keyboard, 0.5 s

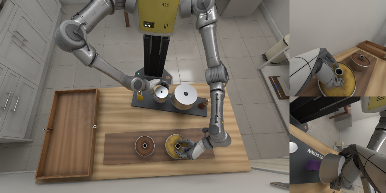R 96 790 348, 53 76 -38, 57 2 82, 81, tips 11 5 134, 25 104 135, 6 100 135, -11 96 131. L 187 835 31, -64 71 29, 42 0 91, 24, tips 14 -23 134, 16 -79 135, 7 -46 80, -11 -44 71. Base. Camera 937, -1 92 38, 100 1 0

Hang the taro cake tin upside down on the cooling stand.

R> r2 z2 thumb -2 -38 5 index 2 26 0 middle -1 14 1 ring 0 1 0 L> d1 f1 s1 x8 thumb 2 -6 0 index 0 6 0
